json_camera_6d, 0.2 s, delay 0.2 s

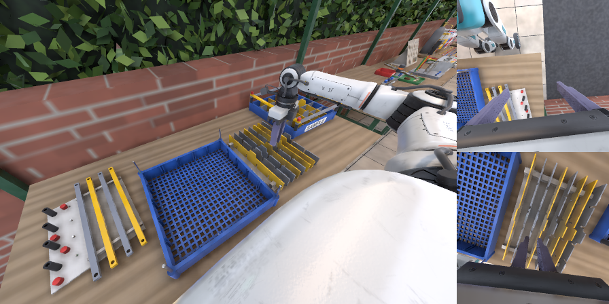R 199 -47 648, 0 72 69, 70 -50 52, 22. L -465 251 116, 0 72 70, -78 44 -45, 128. Base. Head -38 44. Camera 559, 0 -72 -70
{"right": {"position": [0.199, -0.047, 0.648], "rotation": [-0.718, -0.479, 0.504, 0.696, -0.498, 0.518], "gripper": 0.022}, "left": {"position": [-0.465, 0.251, 0.116], "rotation": [0.623, 0.546, -0.560, -0.782, 0.435, -0.446], "gripper": 0.128}, "base": [0.000, 0.000, 0.000], "head": [-0.671, 0.772]}

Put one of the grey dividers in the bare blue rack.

{"right": {"position": [0.143, -0.029, 0.687], "rotation": [-0.570, -0.576, 0.585, 0.821, -0.398, 0.409], "gripper": 0.022}, "left": {"position": [-0.465, 0.251, 0.116], "rotation": [0.623, 0.546, -0.560, -0.782, 0.436, -0.446], "gripper": 0.128}, "base": [0.000, 0.000, 0.000], "head": [-0.671, 0.772]}
